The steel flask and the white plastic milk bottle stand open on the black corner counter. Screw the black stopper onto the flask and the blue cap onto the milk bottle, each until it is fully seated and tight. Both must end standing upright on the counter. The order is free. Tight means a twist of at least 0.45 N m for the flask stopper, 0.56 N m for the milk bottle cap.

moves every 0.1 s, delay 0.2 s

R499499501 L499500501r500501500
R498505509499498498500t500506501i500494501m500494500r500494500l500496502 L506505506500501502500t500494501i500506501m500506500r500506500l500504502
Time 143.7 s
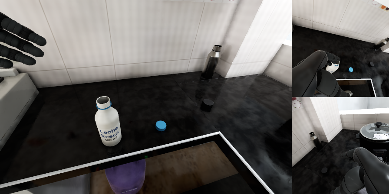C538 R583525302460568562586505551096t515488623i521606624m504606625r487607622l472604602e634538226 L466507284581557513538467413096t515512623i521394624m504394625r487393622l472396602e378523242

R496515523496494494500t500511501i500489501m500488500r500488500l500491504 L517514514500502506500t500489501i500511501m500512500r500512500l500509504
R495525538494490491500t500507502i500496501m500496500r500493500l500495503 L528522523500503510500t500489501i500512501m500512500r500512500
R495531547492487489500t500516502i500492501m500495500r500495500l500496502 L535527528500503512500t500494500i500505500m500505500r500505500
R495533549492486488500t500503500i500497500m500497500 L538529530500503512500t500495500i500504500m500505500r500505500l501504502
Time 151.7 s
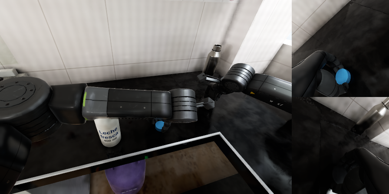C538 R577595364500600500525500597042t516517624i521574626m504575625r488568622l473571609e625550281 L518596329500600500527500404034t515477624i521428626m504428625r488435622l472433609e446540290

Li499516496
Lt503475492
Lt502474492
Li500517496
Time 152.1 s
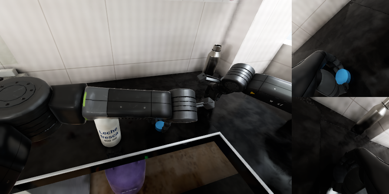C538 R577595364500600500525500597041t516518624i521574626m503575626r488567622l473569609e625550281 L518596329500600500527500404034t515477624i521429625m503429625r488435622l472433609e446540290

R496494496 L499490499t502473492m501510497
R491485492500499500500 L499476499i499518495
R481481483500497500500 L495459498t502472491
R468485471500495500500 L488449496t503471491e492467492
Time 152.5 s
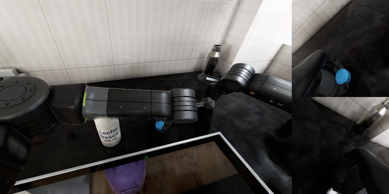C538 R577594363500600500525500597041t516518624i521574626m503575626r488567622l473569609e625549281 L518594329500600500527500404033t515477624i522429626m504428625r488435622l472433609e446539290

R459493462500493500500 L481443495500499500500m501511497e486455486
R456498460500493500500 L476443494e484449481
R455500461500494500500 L474444493e481456480
R454501462500495500500 L472445493e479457476
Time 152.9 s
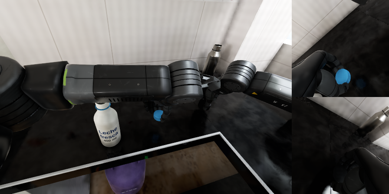C538 R565589352500600500518500598041t516518624i521574626m503575626r488567622l473569609e624548282 L513574328500600500528500404033t515477624i521429626m504428625r488435622l472433609e441523285

R453501464499496500500 L470449491500499500500e478465477
R452500466499498500500 L466450490e475472478
R450499468499502500500 L460459486500500500500e467484481
R449500471500505500500e457481541 L453472482500501500500e458492481
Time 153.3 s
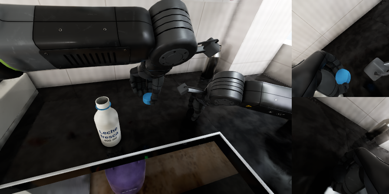C538 R547590338500600500511500599041t516518624i521574626m503575626r488567622l473569609e618545291 L502553325500600500529500404033t515477624i521429625m504428625r488435622l472433609e431509276

R450500475500507500500t501530492e449481542 L451487479e454499481
R454500479500508500500e448483537 L453498481499501500500e457503482
R463502483500507500500 L461505484
R474503488500505500500 L470506488
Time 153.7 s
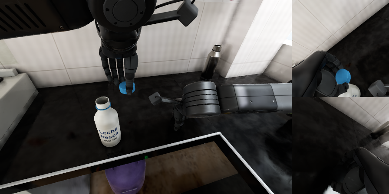C538 R528590327500600501518499598041t515518624i521574626m503575626r488567622l473569609e599538307 L485544318500600500528500404033t515477624i521429625m504428625r488435622l472433609e414507268

R485506492499503500500 L481505492
R492510495 L490502496
R497510498t500516497i499490498m501493498
Rt501500500i500500501m500499500
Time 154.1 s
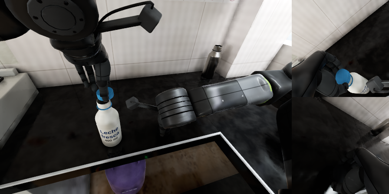C538 R518592323500600500525500597041t515518624i521574626m503575626r488567622l473569609e589537312 L474546314500600500527500404033t515477624i521429625m504428625r488435622l472433609e406510265

Rt500499500i500501500m500501500r500501500l500501500
Rt500499500i500502500m500502500r500502500l500502500
Rt500499500i500502500m500503500r500503500l500503500
Rt500498500i500503500m500503500r500504500l500504500
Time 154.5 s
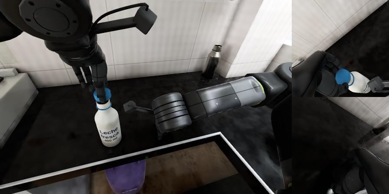C538 R518595323500600500525500597046t515515624i521576626m504576626r488568622l473570609e588538313 L474546314500600499528499404033t515477624i521429625m504428625r488435622l472433609e406510265

Rt500493500i500507500m500507500r500511500l500513500
Rt500492500i500509500m500508500r500512500l500514500
Rt500495500m500505500r500512500
Rr500508500
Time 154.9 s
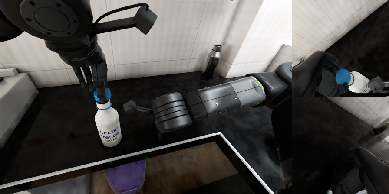C538 R518595323500600500525500597058t515510625i521583626m503583626r488578622l473582610e589538313 L474546315500600499528499404033t515477624i521429625m504428625r488435622l472433609e406510265

Ri500500499l500503500
hold
hold
hold
R499485499500500501500
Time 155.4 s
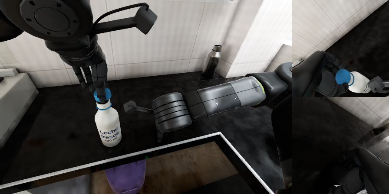C538 R518595323500600500525500597062t515508624i521585625m503585626r488586622l473588609e589538313 L474546315500600499528500404033t515477624i521429625m504428625r488435622l472433609e406510265

R498471500500499502500t500498500i500503500m501503500r500502500l500502499
R494467502500496508500t500492500i500508500m501508500r500508500l500507497
R489473505500493514500t500487500i500511501m500513500r500513500l499511496 L500499498
R487481507500491517500t500484499i500513500m500516499r500516500l499513494
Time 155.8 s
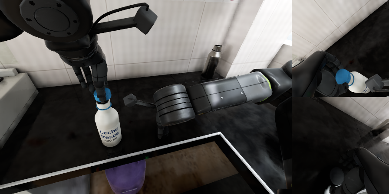C538 R517586323496600500522501597068t515505625i521589625m504589626r488589622l473591608e591535311 L474546314500600499528499404033t515477624i521429625m504428625r488435622l472433609e406510265

R486485508500491518500t500488498i500510499m500513499r500510499l500510495
R486488507500491518500i500507499r500507499l500505497
R486488505500491519500i500505499m500503500
R486487502500491519500
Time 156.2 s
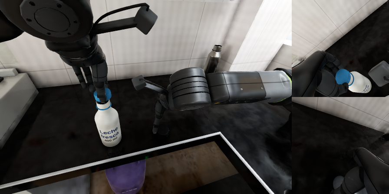C538 R510580326473596497510506599096t515489623i521603625m504605625r488604621l472604602e600538306 L474546314500600499528499404033t515477624i521429625m504428625r488435622l472433609e406510265

R486486500500491518500
R486485497500491518500l500499501
R486484495501491518500e518509487
R486484492500491519500l500501500e515508487
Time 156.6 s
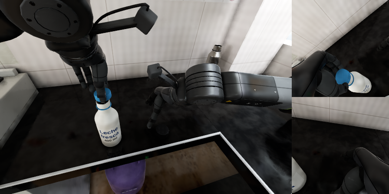C538 R504575327451587492495507600096t515488623i521606624m504606625r488606621l472604602e607544302 L474546314500600499528499404033t515477624i521429625m504428625r488435622l472433609e406510265

R485483490500491518500
R485483489500491518500
R486483489500491517500
R489485490500492515500
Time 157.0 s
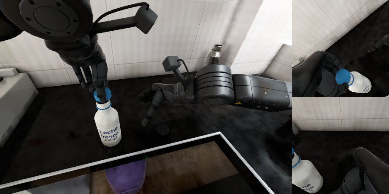C538 R498568323432572485482504598096t515488623i521606624m504606625r488606621l472604603e612547298 L474546314500600499528499404033t515477624i521429625m504428625r488435622l472433609e406510265

R491488492500494511500
R494493495500497507500
hold
hold
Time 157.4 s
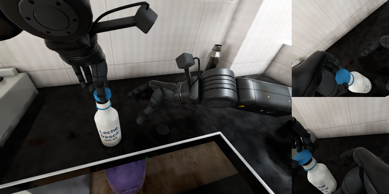C538 R494563320423561478473500596096t515488623i521606624m504606625r488606621l472604603e614549296 L474546314500600499528500404033t515477624i521429625m504428625r488435622l472433609e406510265

hold
hold
hold
hold
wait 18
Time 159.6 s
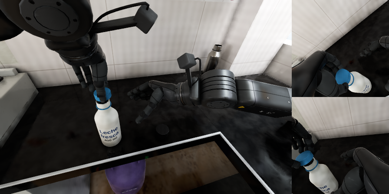C538 R494563320423560478473500596096t515488623i521606624m504606625r487606621l472604603e614549296 L474546314500600499528499404033t515477624i521429625m504428625r488435622l472433609e406510265

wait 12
Lt502471491i500518495m500512496
hold
hold
hold
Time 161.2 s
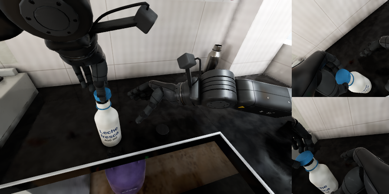C538 R494563320423560478473500596096t515488623i521606624m504606625r487606621l472604603e614549296 L474546314500600499528499404033t515477624i521429625m504429625r488435622l472433609e406510265

hold
hold
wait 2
R487508495t500507501i500496501m500496500r500495500l500497502
R474517493i500495501m500495500r500494500l500496502
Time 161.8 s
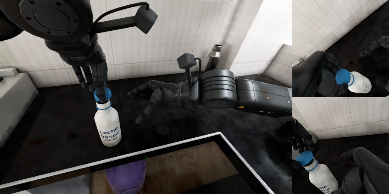C538 R494563320423560478473500596096t515488623i521606624m504606625r487606621l472604603e614549296 L474546314500600499528499404033t514477624i522429625m504428625r488435622l472433609e406510265

R464525490t500505501i500495501m500495500r500494500l500496502 Lt504471491
R464525490t500503501m500499500
R468522490t500501500i500498500m500497500
R475518492t500504500i500497500m500497500r500497500l500499501e475510517
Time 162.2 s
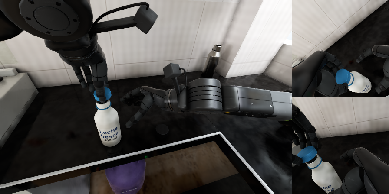C538 R484570318423560478473500596091t515495624i521600625m504601625r488600621l473597606e604553305 L474546314500600499528499404033t514477624i522429625m504429625r488435622l472433609e406510265

R481514493i500495500m500495500r500495500
R486510495i500499500m500499500r500496500
R492506497t500507501i500497500m500498500
Rt500501500i500499500m500497500
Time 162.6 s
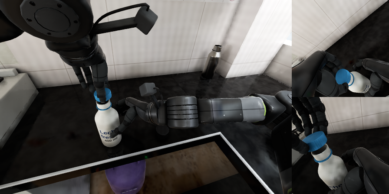C538 R475578315423560478473500596083t515499624i521596626m504597625r488596621l473596607e596557311 L474547314500600500528500404033t515477624i522429625m504429625r488435622l472433609e406510265

R499499499t500499500
Rt500501500i500498500r500497500
Rt500505500i500496500m500495500r500494500l500499501
Rt500505500i500496500m500495500r500494500
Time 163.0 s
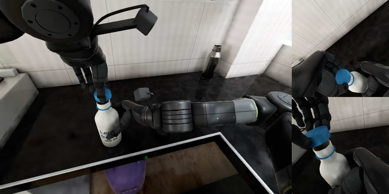C538 R473579315423560478473500596079t515500624i521594626m504595625r488595621l473596607e595558311 L474547315500600499528499404033t515477624i522429625m504429625r488435622l472433609e406510265

Rt500504500i500496500m500495500r500494500l500497501
Rt500504500i500496500m500495500r500494500l500495502
Rt500504500i500496500m500495500r500495500l499494501
Rt500504500i500495500m500499500r500495500
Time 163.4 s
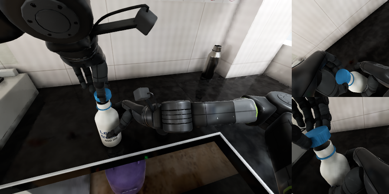C538 R473579315423560478473500596068t515506624i521589626m504589625r488587621l473591608e595558311 L474547315500600499528499404033t515477624i522429625m504429625r488435622l472433609e406510265

Rt500510500i500495500m500498500r500499500l500497500
Rt501523498i500490500m500494500r500497500l500499500
Rt502533495i499484499m500491499r500496500 Lt505471491i498518495
hold
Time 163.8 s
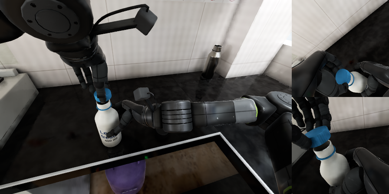C538 R473579315423560478473500596064t515508625i521587625m504587625r488584621l473586609e595558311 L474547315500600499528499404033t515477624i522429625m504429625r488435622l472433609e406510265

Rt501532494i499482499m500488499r500495500l500498500
hold
Rl500498500
Rm500489498 Lt501471491
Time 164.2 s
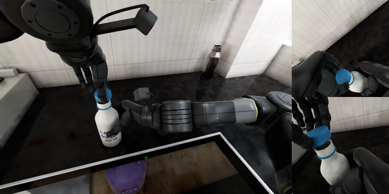C538 R473579315423560478473500596062t516510625i521587625m504587625r487584621l473584609e595558311 L474547315500600499528500404033t517478624i521429625m504429625r488435622l472433609e406510265

hold
hold
hold
R500500499
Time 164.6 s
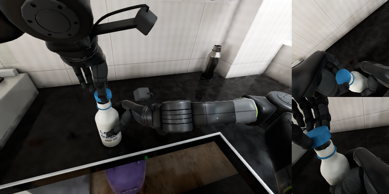C538 R473579315423560479473500596062t516510625i521587625m504587625r487584622l473583609e595558311 L474547315500600499528499404033t517478624i521429625m504429625r488435622l472433609e406510265

hold
Lt500471491m501511496
hold
hold
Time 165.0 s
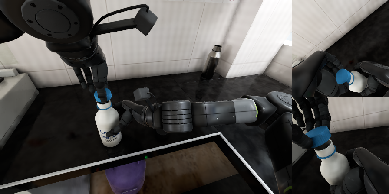C538 R474579315423560479473500596062t516510625i521587625m504587625r487584622l473583609e595558311 L474547315500600499528500404033t516478624i521429625m504429625r488435622l472433609e406510265

L499501500
L497504501
L497506501
Rt499532494m501489499r501495500 L498506500
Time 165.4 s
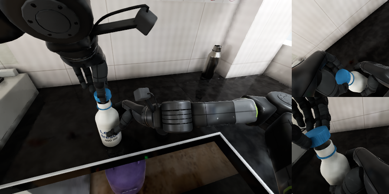C538 R474579315423560479473500596062t516510625i521587625m504587625r487584622l473583609e595558311 L474547315500600499528500404033t515478624i521429625m504429625r488435622l472433609e406510265

L500505499501497500500
L500504499501491500500
L500502499500486500500
L500501500500484500500
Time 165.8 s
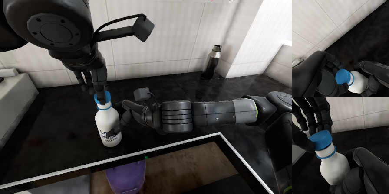C538 R474579315423560479473500596062t516510625i521587626m504587625r488584622l473583609e595558311 L473550315500600500530500405033t515478624i521429625m504429625r488435622l472433609e406511266

L501501499500484500500
L501502498500484500500
L500502498500483500500
L499502498500483500500
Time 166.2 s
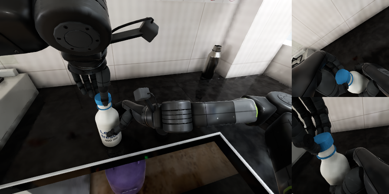C538 R474579315423560478473500596062t515510625i521587626m504587625r488584622l473583609e595558311 L473551315500600500549500413033t515478624i521429625m504429625r488435622l472433609e412509268

L499501498500484500500
L498502499500484500500
L498502500500487500500
L499501500
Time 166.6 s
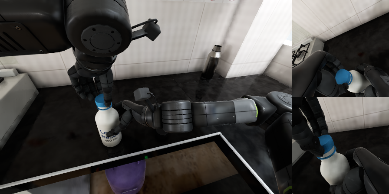C538 R474579315423560478473500596062t515510625i521587626m504587625r488584622l473583609e595558311 L473552315500600500568500427033t514477624i521429625m504429625r488435622l472433609e417507270

L500501500
L500501499
L500502498
L500502498500500500500
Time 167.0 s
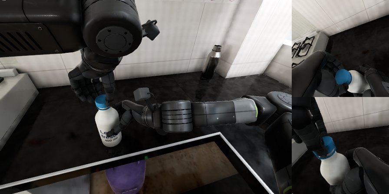C538 R474579315423560479473500596062t515510625i521587626m504587625r488584622l473583609e595558311 L473553316500600500574500433033t514478624i521429625m504429625r488435622l472433609e418507270

hold
hold
L500502499500511500500
L499501498500530500500
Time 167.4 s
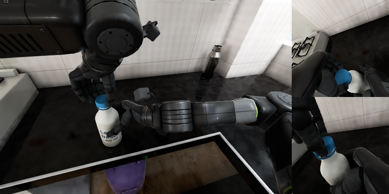C538 R474579315423560479473500596062t515510625i521587626m504587625r488584622l473583609e595558311 L473553316500600500574500433033t514478624i521429625m504429625r488435622l472433609e418508271

L499501498499545500500
L498501498499552500500
L499501498500554499500
L499500498500554499500
